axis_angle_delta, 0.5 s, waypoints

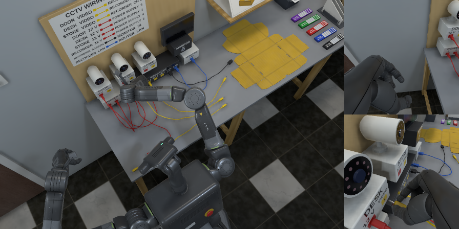R 701 -130 966, 58 4 -81, 6 -100 -1, 1, tips 17 34 124, 16 57 126, 7 44 66, -10 42 59, -21 41 53. L 465 297 1055, 11 -46 -88, -97 -24 0, 17, tips 15 -25 124, 15 -70 125, 6 -43 74, -10 -40 66, -21 -39 59. Base. Camera -123 151 2246, 39 -23 -89, -56 -83 -3

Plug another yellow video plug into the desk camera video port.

right position: -2.2 0.0 0.0; gripper: 0.0; thumb: 0.1 0.6 -0.2; index: 0.1 -0.6 -0.2; middle: 0.0 0.1 -0.2; ring: 0.0 0.1 -0.1; little: 0.0 0.1 -0.1
left position: 0.0 0.0 0.0; gripper: 1.6; thumb: 0.0 0.0 0.0; index: 0.0 0.0 0.0; middle: 0.0 0.0 0.0; ring: 0.0 0.0 0.0; little: 0.0 0.0 0.0
base: 0.0 0.0 0.0
